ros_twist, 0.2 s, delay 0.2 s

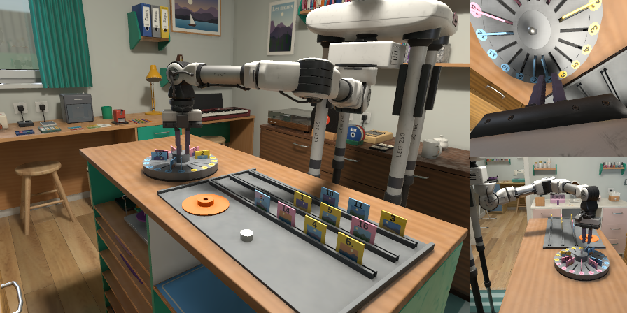R 708 -327 88, 1 0 -100, -77 64 -1, 14. Base. Camera 1288 346 336, -74 -60 -29, -63 77 2

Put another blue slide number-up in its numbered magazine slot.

twist: {linear: {x: 0.033, y: 0.236, z: 0.020}, angular: {x: -0.01, y: -0.01, z: 0.35}}
gripper: {position: 0.014}
cmd_vel: {linear: {x: 0.000, y: 0.000}, angular: {z: 0.00}}
